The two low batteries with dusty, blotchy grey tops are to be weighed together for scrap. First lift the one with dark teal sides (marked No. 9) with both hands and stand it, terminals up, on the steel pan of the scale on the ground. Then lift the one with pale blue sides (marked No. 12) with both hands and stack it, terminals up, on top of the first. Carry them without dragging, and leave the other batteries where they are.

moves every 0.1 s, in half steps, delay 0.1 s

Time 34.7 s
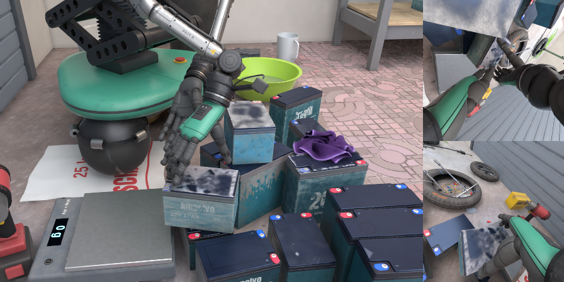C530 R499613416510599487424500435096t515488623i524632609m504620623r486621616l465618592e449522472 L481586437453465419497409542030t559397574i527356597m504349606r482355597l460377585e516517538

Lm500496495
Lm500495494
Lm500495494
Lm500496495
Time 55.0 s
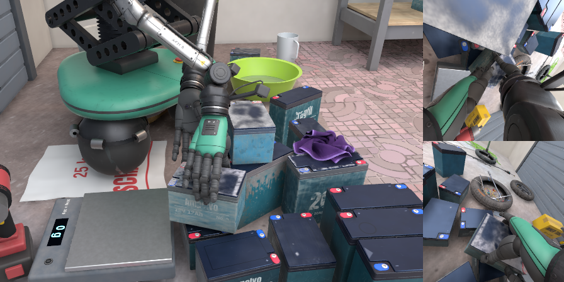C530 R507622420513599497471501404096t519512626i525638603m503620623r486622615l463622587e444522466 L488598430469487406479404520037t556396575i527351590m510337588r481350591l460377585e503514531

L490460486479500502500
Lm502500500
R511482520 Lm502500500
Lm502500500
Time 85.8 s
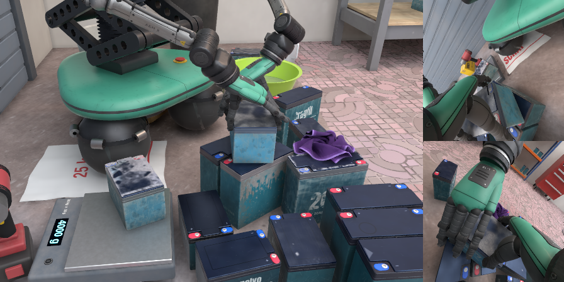C530 R522604450499600507598500518096t513508626i521622616m503615626r482612620l463622587e427514445 L527605472506597479599497516096t519524618i522382618m505400629r486376615l463379588e532517553

Rt497529498r499485504
Rr500485504
Lt501494503i500501501m500491499r500504502
Lt501488505m500484497
Lm500484496
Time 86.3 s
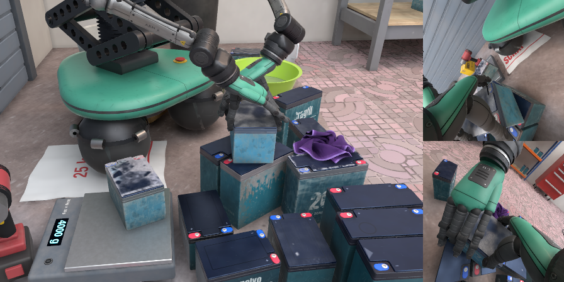C530 R522604450499600507598500518096t513507626i522622616m503615626r480612620l463622587e427514445 L527605472507597479599497516096t519523619i522381618m504396628r486378616l463379588e532517553

Lt502490504m500488497
Lm500495499
Lm500500501
hold
Lm500502501
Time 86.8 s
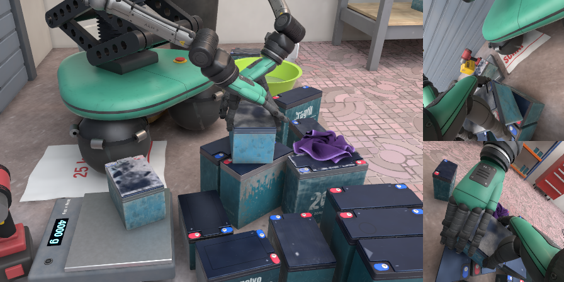C530 R522604450499600507598500518096t512507626i522622616m503615626r480611620l463622587e427514445 L528605472507597479598496517096t518518621i522383619m504382626r486380616l463379588e533517553

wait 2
L502502501499504502500
L509502501499508502500
L514500500499510502500t502495502
L517500500500508500500t502494502
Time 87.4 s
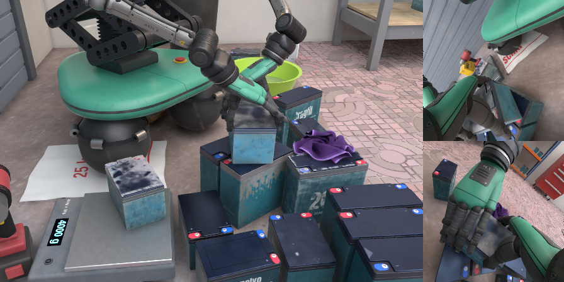C530 R522604450499600507598500518096t511507626i522622616m503615626r480611620l463622587e427514445 L528605472507597479599496515096t519516622i522382619m504383626r486380616l463379588e533516552

L513498499500506500500t501494502i501503502
L507498500t501494502i502506503
Li502509505
hold
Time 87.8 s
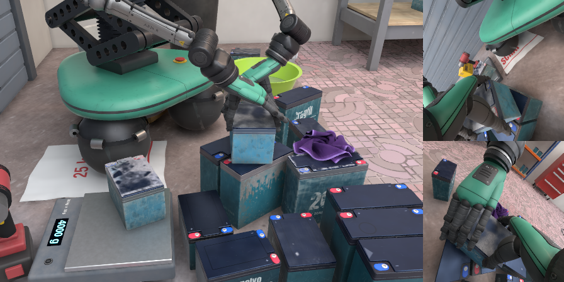C530 R522604450499600507599500517096t513507626i522622616m503614626r479611620l463622587e427514445 L530605472506597478599496510096t520511624i523379617m504383626r486380616l463379588e534515550

Lt502493501
Lt502492501
hold
L503500500
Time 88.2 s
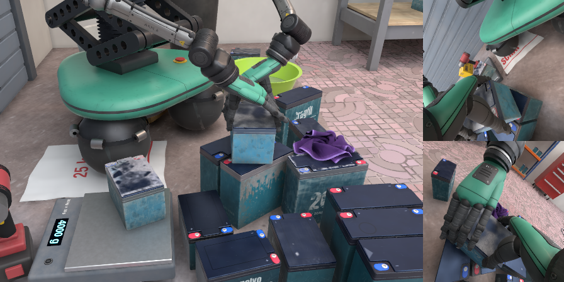C530 R522604450499600507599500517096t513507626i522622616m502614626r479610620l463622587e427514445 L530605472505597478599497510096t521507624i524380618m504383626r486380616l463379588e534515550

hold
Li500507503
hold
hold
L500500500
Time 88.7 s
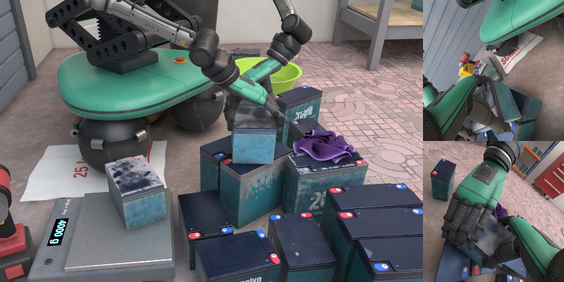C530 R523604450499600507599500516096t514507626i522622616m502615626r479611620l463622587e427514445 L530605472505597478599497510096t521506624i524384619m504383626r486380616l463379588e534515550

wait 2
Lt496510497i502493495m500490494r499491495
Lt496509498i502494496
Li502495496m500490495
Li501490494
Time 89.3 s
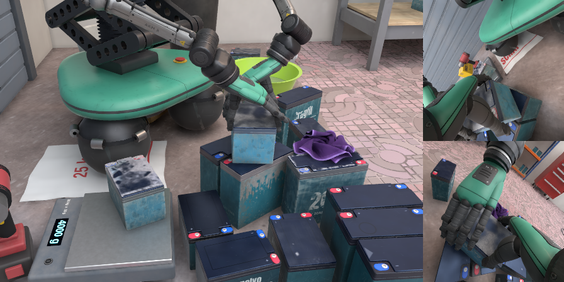C530 R523604450499600507599500517096t514507626i522622616m502615626r479611620l463622587e427514445 L530606472505597478599497510096t518512622i525380616m504376622r485373613l463379588e534515550

Li499494497
Li498497499
Li498500500
hold
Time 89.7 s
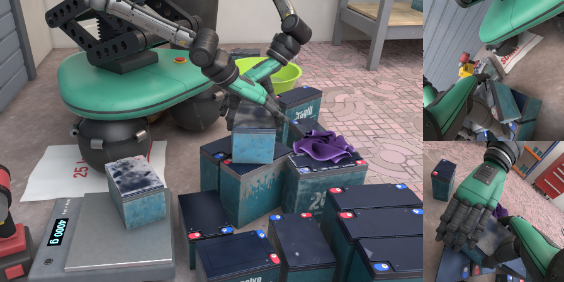C530 R522604450499600507599500517096t514507626i522622616m502615626r479610620l463622587e427514445 L530606472505597478599497510096t517515622i525372612m504371620r485371612l463379588e534515550

hold
L503492495500502500500
L509486491500504500500
L507486493500504500500
hold
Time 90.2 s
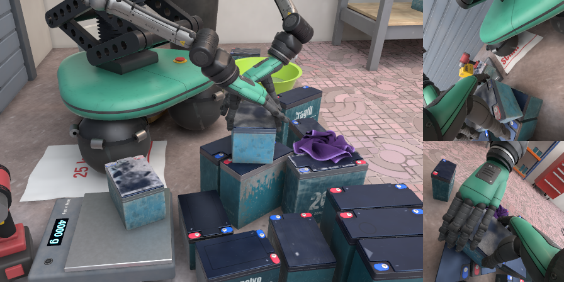C530 R523604450499600507599500517096t514507626i522622616m502615626r479610620l463622587e427514445 L531604471505597478600497508096t517515622i524372612m504371620r485371612l463379588e535515549

hold
L500500500
Lt499501500i499505504m500508503r501508505
Lt500494502m500510504r502513507
Li499506504m500509503
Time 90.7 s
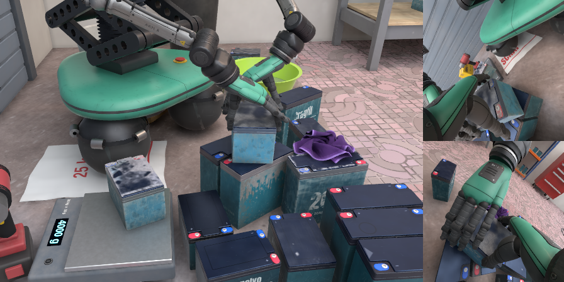C530 R523604450499600507599500517096t515507626i522622616m502615626r479610620l463622587e427514445 L532604471505597478600497508096t516515622i524374614m504375622r486375614l463379588e535514549

Li499510506m500507501
Lr500503501
Li499508504r499504502
Li498511505
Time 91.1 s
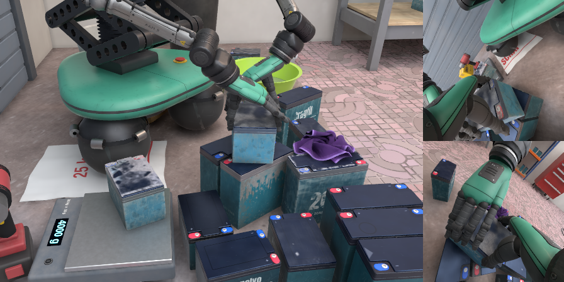C530 R523604450499600507599500517096t515507627i522623616m502615626r479611620l463622587e427514445 L531603471505597478600497507096t517509624i523382618m504385624r487384618l463379588e535515549

Li498511505r500501500
Li498507503r500499500
Li499506503r500498499
hold
Li499504502
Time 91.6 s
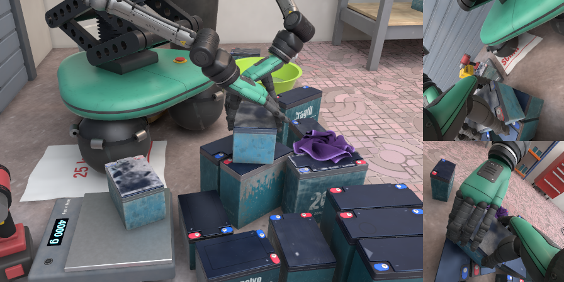C530 R523604450499600507599500516096t516508627i521623615m501615626r478610620l463622587e427514445 L531603471504597478600497507096t517509624i522387621m504385624r486385619l463379588e535515549

Li500502501
Lt502496500i500501500
Lt502490501i501499500
Lt503478504i501497498
Lt503470504i501494497
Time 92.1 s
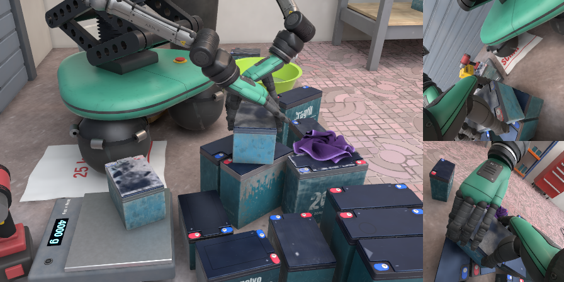C530 R523604450499600507599500516096t516508627i521623615m501615626r478610620l463622587e427514445 L531603471504597478600497507096t518505624i522385620m504385624r486384618l463379588e535514549

Li501494497
Li500497498r500501501
Lt501480501i499504502m499503501r501505502
Li499506504m499506503r501509504
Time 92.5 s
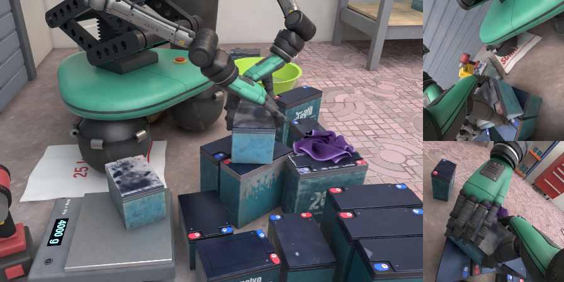C530 R522604450499600507599500517096t515507627i522623616m502615626r479610620l463622587e427514445 L532603471506597478600496508096t520496627i523377615m504382623r486381617l463379588e535514549

Lt499482501m499509504r502512504
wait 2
Lm501502499r501503501
Li500503502m502502499r501504502
Lm503501498r501506503
Li500505503m503505500r502509504
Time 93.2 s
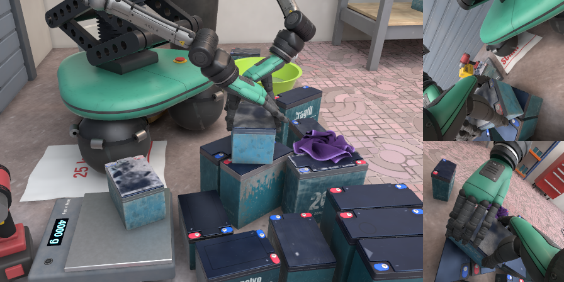C530 R522604450499600507599500517096t514507626i522623616m502615626r478610620l463622587e427514445 L532603470505597478600496508096t520496627i522378616m504383623r486382617l463379588e535514549

Lm502507501r502512505
Lm500509503r503514505
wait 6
Lm499510502r501508503
Lm499516503r501510503
hold
Lm499515503
hold
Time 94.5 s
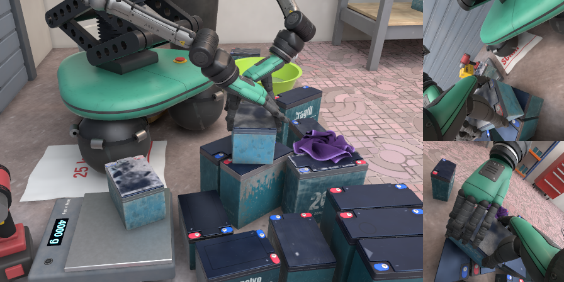C530 R523604450499600507599500517096t514507626i522623616m502615626r478611620l463622587e427514445 L531603470505597478600497507096t520499626i521381618m504386624r486385619l463379588e535514549

Lt500479502m500513503
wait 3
R493498510 L500500503
R493494510 L499496502
R496490509500496497500 L500494500499500502500
R498486506 L501490498
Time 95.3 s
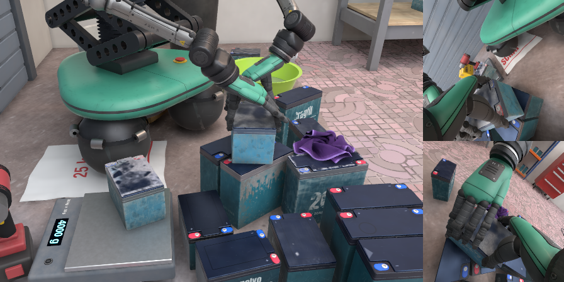C530 R522604450499600507599500517096t514507626i522623616m502615626r478610620l463622587e427514445 L531603471505598478600497507096t520500626i521381618m505386624r486385619l463379588e535515549

R501484506501498496500 L502488497496498502500
R501480506 L501484496
R504478505 L501482496
R504474505 L502480494
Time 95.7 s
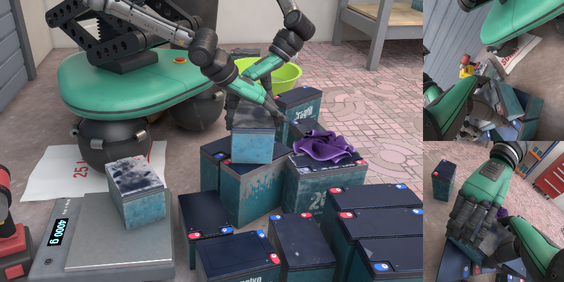C530 R522604450499600507599500517096t514507627i522622616m502614626r478610621l463622587e426514445 L531602471504597478600497507096t521499626i522381618m506386624r487385619l463379588e535515550

R505472503 L502478494
R503470502499498494500 L502478497
R503472502i500496502 L502480497m498515503
R503472502i500494503 L502484497t499482501
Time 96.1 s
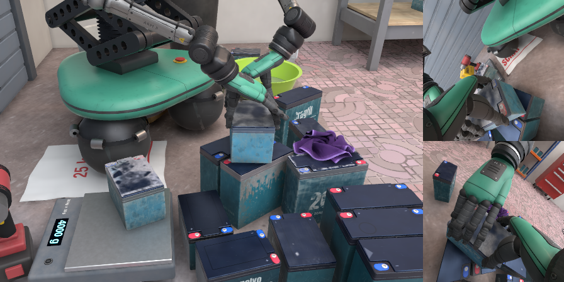C530 R522602450498600507598500517096t514506626i523620617m503614627r478609621l463622587e426514445 L531600470504597478600497506096t521496627i522383619m506385624r488386619l463379588e536515551

R506474502i500494503 Lt500485501i499501501m498517503r500502500
L501492498r500504501
Ri500495503 Lt500487501r500505501
hold
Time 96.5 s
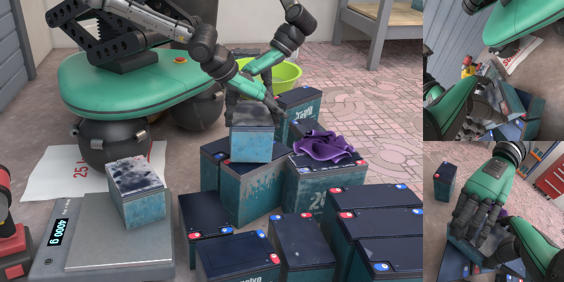C530 R522602450499600507598500517095t513506626i523618618m503613627r478608621l463622587e425514445 L531599470504597477600498507095t521493627i521384619m506384624r488393621l463379588e536515552

Lr500504501
R503484502 L501496498r500503501
R503492502500500497500 L500498500500500500500i500502501r500504501
R502498504500500500500 L502498501
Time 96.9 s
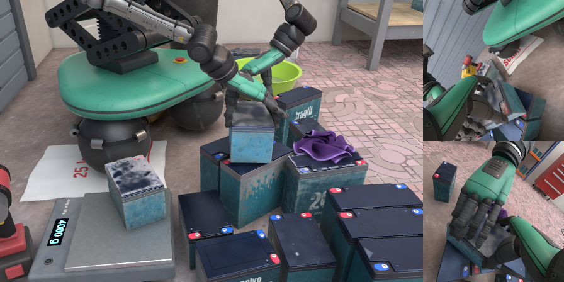C530 R522602450499600507599500517096t513505626i523618619m504613627r478608621l463622587e425514444 L531599470503597477600498507095t521493628i521384619m505384624r487397622l463379588e536514552

R502498504 L502498501i499502501r500505500
R500498503 L502500501
R500498503
R500498503499498502500
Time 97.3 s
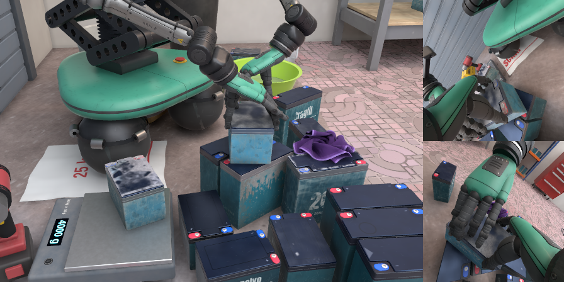C530 R522603450499600508599499517096t512504626i523618619m504612627r478608621l463622587e426514445 L531599470503597477600499506093t521492628i520384620m504385624r487402622l463379588e536514551

hold
hold
Lt499507499i501492495m501500501r500493499
R499498504 Lt498512497i502494496r499487497
Lt498517496i503494496m502501501
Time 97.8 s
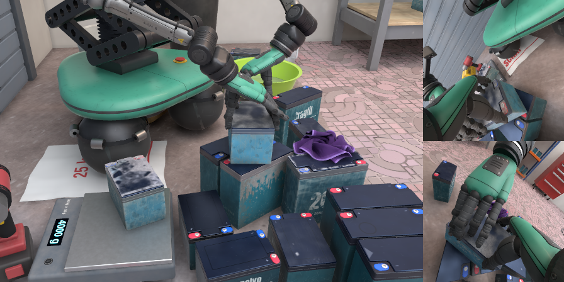C530 R522603450499600507599500517096t512504626i523618619m504612627r478608621l463622587e426514445 L531599470502597477600499506094t521493628i520383619m503385624r487401622l463379588e536514551

L502500501t499508498i502492494m503504501r500491498
Lt500498501i501490493m503507502r500494499
Lt501493502i500489492m503509502r500495499
Li500490491m502511502
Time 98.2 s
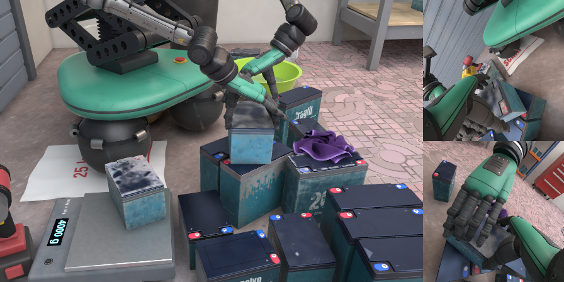C530 R522603450499600507599500517096t512504626i523618619m504612627r478608621l463622587e426514445 L531599470503597477600499507096t519506625i523374613m504383624r487388619l463379588e536514551

Lt501496501i501492492m501511502
Li501494494m501512503
L503502502m500512503
hold
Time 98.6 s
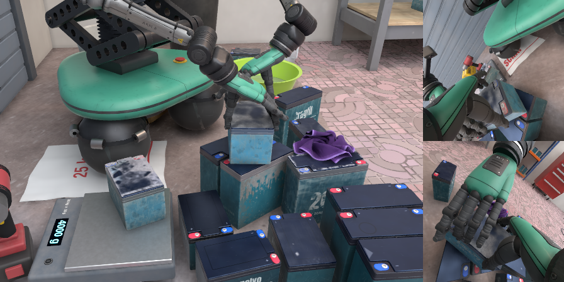C530 R522603450499600507599500517096t512504626i523618619m504612627r478608621l463622587e426514445 L530599470503597477600499507096t520499627i523362603m505385624r487385619l463379588e536514551

Lm500512504
Rt499503500i501508495m501499498r499504499 Lm500511504
Rt499491498i502506497m499506496r499506498 Lm500510504
Rt498483496i503506497m499506496r502509497 Lm501509503
Rt499480494i502506496m499506495r503505498
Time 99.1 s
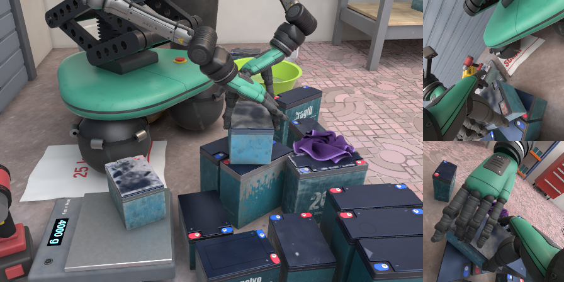C530 R522603451499600507599500517096t510499625i524623616m504615624r477612620l463622587e426514445 L531598470502597477600499507096t520498627i524360601m503386625r487385619l463379588e536514551

Rt500490497i501505496m500499499r505500500 Lm503508501
Rt501498500i500506496m500496502r505497501 Lm503506500
Ri500506496m501495503r505497501 Lm504504499
Rr504499500
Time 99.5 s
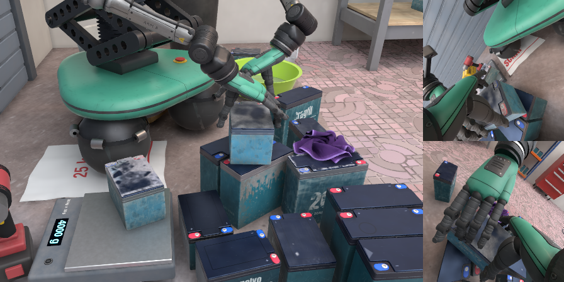C530 R522603451499600507598500517096t510485622i525627613m503615623r483613620l463622587e426514445 L531599470502597477600499507096t520498627i524360601m504386624r487385619l463379588e536514551

Ri500505496 Lm503503500
Ri500506495m500497501 Lm502502502
Ri500505495m500496502 Lm501502503
Ri501505495m500495502 Lm500504504
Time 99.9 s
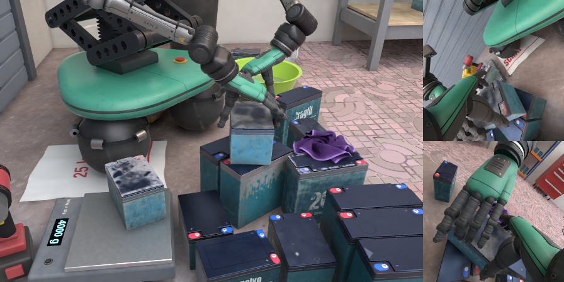C530 R522603451499600507598500517096t511487622i525635607m504614624r486613619l463622587e426514445 L531599470503597477600499507096t520498627i524360601m505385623r487385619l463379588e536514551

Ri501505495m501495502 Lm498504503
Rm501494501 Lt497515496m497504503
Ri500505495 Lt497517495m497505501
Ri500503496m502494500 Lm498504500
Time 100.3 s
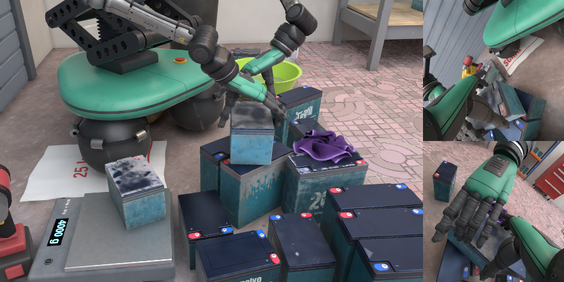C530 R522602451499600507598500517096t511487622i526639602m504613625r486613619l463622587e426514445 L531599470503597477600499507096t519505625i524360601m503384626r487385619l463379588e536514551

Lm499500498
Ri500502498 Lm501499498
Ri500503496m502495501 Lm502500498
Lm503502499
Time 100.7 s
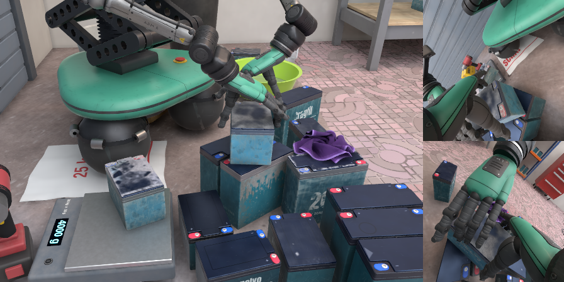C530 R522603450499600507599500517096t511487622i526640601m504613624r486613619l463622587e426514445 L531599470503597477600498507096t517515622i524360601m503383623r487385619l463379588e536514551

Ri500501498m502495502 Lm504504500
Ri501503497 Lm503505502
Rm502494503 Lm501505504
Rm501494503 Lm498506504
Ri500501499 Lm496506504
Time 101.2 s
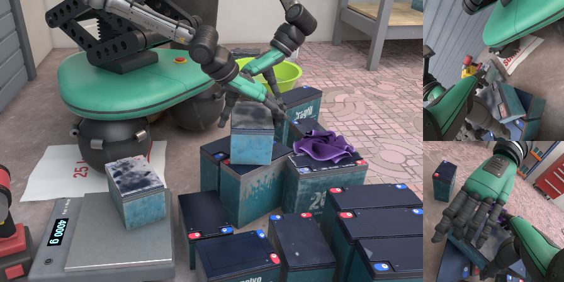C530 R522602450499600507599500517096t511487622i526642600m504613625r486613619l463622587e426514445 L531599470503597477600498507096t517515622i524360601m507386624r487385619l463379588e536514551

Rm501494501 Lm494505503
Rm501495500 Lm494503502
R500502500m501497499 L496502499m495503500
R503502500500500503500m501498499 L490502500500502497500m498500498
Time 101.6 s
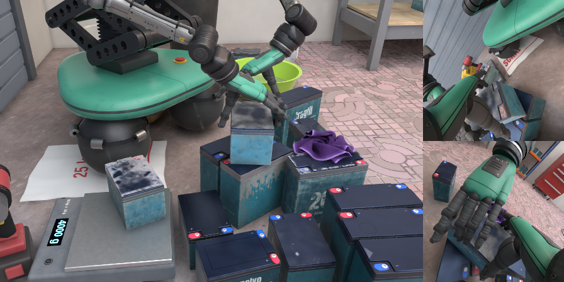C530 R522602450499600507599500517096t511487622i526642599m504613625r486613619l463622587e426514445 L531599470503597477600498506096t517515622i524360601m502386626r487385619l463379588e536514551

R504502498501504506500m501498499 L489508502499504494500m502495496
R503504495500506507500i500499500 L494514505498506489500m505495496
R503506492500508510500m499499500 L497516505498508489500i501500500m504499499
R504506491500508510500i500498501m498500501 L501516506498508489500i502500500m502502501
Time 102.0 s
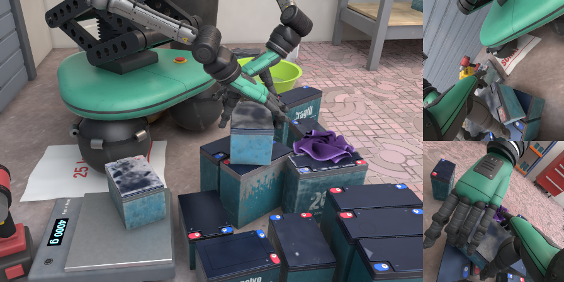C530 R523603450496600508599503515096t511487622i526642599m505612623r486613619l463622587e428515445 L529601471506597476600494504096t517515622i524360601m502383623r487385618l463379588e535515552

R500504493i500499501m498501502 L503512502499506492500
R498502496500502503500m500501501 L505508503499504494500m500501501
Rt500499500r501500500
hold
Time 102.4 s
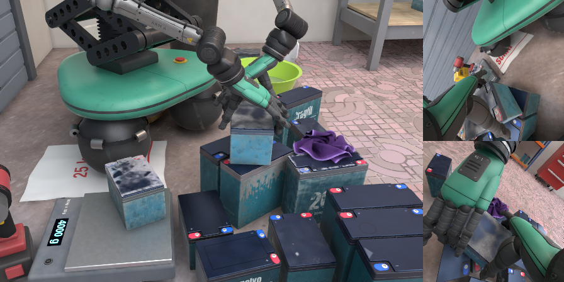C530 R523604448491599508599508511096t511487622i526640600m503613625r486613619l463622587e430515446 L530603471511596475599488499096t517515622i526360601m504385624r487385618l463379588e535515552

R499500502 L500500500
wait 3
Lt500499501i499506506m500502501r500503501
Lt501494502i498505505
Li498505505
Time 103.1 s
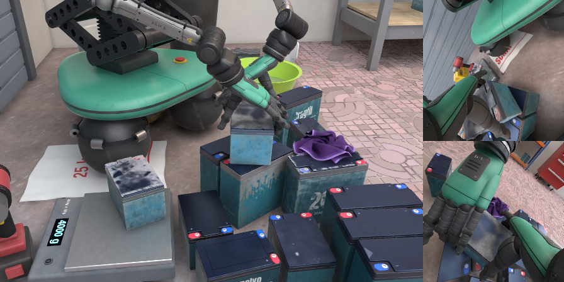C530 R522604448491599508599508511096t511486622i526640600m504613625r487613619l463622587e430515446 L530604472512596475599488499096t517515622i525361602m504385624r487385619l463379588e535515552

Li499505505
Li500505505
Li500507506
Li499510507
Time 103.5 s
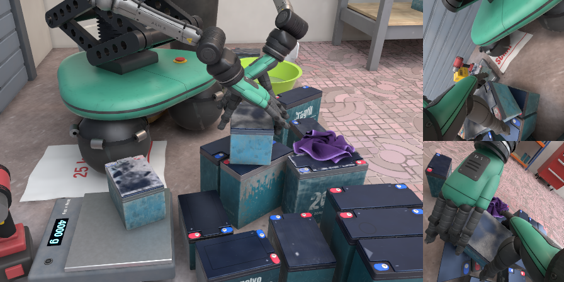C530 R522604448491599508599508511096t511486622i526640600m504613625r487613619l463622587e430515446 L530604472511596475599488499096t518509624i524368609m504387625r487387619l463379588e535515552

Li499511507
Li499508505
hold
Li500502501
